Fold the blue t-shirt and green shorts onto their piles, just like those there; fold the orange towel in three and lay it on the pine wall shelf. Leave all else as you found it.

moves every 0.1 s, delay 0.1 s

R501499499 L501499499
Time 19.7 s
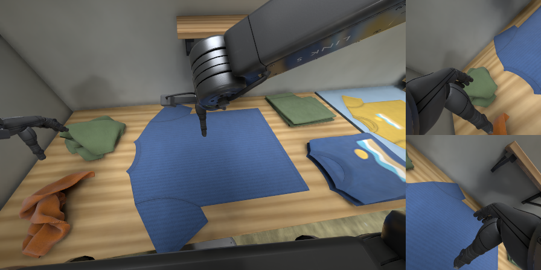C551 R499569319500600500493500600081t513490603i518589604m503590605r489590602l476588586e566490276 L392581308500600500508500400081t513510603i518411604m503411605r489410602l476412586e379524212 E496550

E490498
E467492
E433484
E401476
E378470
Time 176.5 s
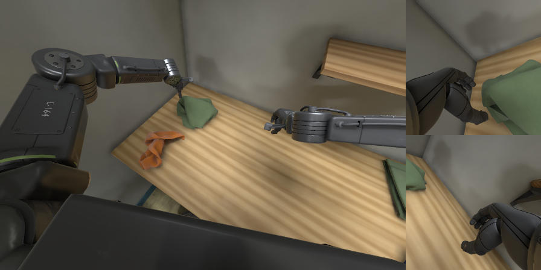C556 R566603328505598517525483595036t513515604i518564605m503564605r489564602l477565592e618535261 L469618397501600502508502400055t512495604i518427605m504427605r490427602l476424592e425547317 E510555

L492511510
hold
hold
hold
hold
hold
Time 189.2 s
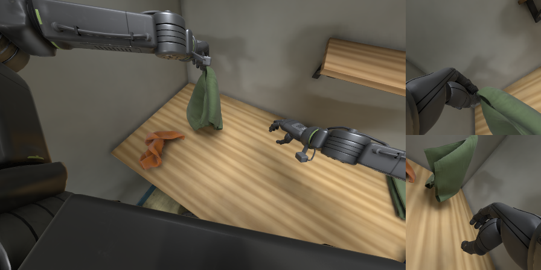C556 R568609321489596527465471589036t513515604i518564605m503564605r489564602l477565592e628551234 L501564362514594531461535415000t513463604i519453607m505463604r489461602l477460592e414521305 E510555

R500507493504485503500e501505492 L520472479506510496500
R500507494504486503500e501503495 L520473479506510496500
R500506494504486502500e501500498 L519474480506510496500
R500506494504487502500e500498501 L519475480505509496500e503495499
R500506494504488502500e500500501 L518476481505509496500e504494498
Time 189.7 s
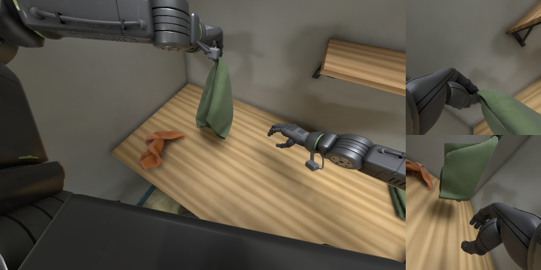C556 R568613319479594529448465578036t513515604i518564605m503564605r489564602l477565592e629554231 L510553354524590537452544424000t513463604i519453607m505463604r489461602l477460592e414517303 E510555

R499507495503489502500 L517478482505508497500
R499506495503490502500 L515479484504507497500
R498505495503490502500 L514481485504507497500
R498504496503491502500 L513484486503506497500
R498502497503493501500 L508489490503504498500
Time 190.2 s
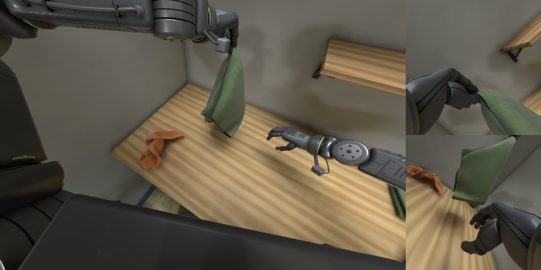C556 R568615317472592529438460567036t513515604i518564605m503564605r489564602l477565592e629556230 L518544347532586539446551433000t513463604i519453607m505463604r489461602l477460592e416514302 E510555

hold
hold
hold
hold
hold
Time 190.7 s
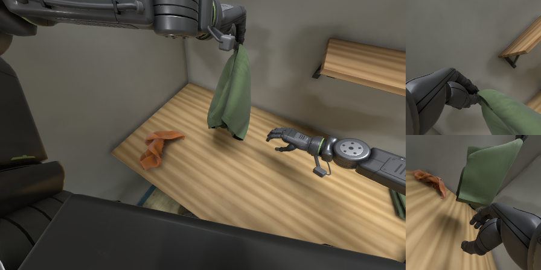C556 R568616317469591529434458562036t513515604i518564605m503564605r489564602l477565592e628557230 L521541345535585540444553437000t513463604i519453607m505463604r489461602l477460592e417514302 E510555

hold
hold
L498499498
hold
hold
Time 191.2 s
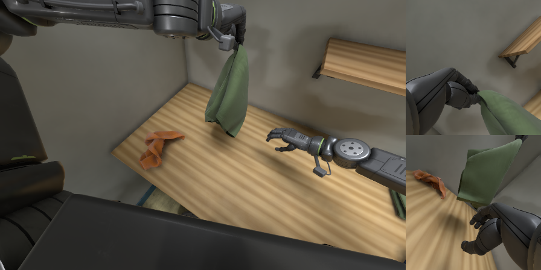C556 R568616317469591529434458562036t513515604i518564605m503564605r489564602l477565592e628557230 L521541345535585540444553437000t513463604i519453607m505463604r489461602l477460592e417514302 E510555

hold
hold
hold
R499496499e500496502 L498495499e500495499
R499489499e500490502 L498489499e500489499
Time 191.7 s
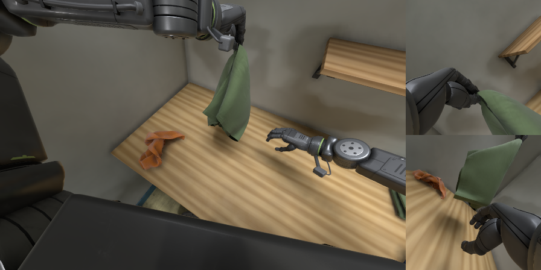C556 R568616317469591529434458562036t513515604i518564605m503564605r489564602l477565592e628557230 L520541345535585540444553437000t513463604i519453607m505463604r489461602l477460592e416514302 E510555

R499480499e500482501 L499480499e500481499
R499473498e500476500 L499472498e501476499
R499469498e500474500 L499468498e500473499
R499470499e500474501 L498469498e500473500
R499470499e500473501 L498470499e500473500
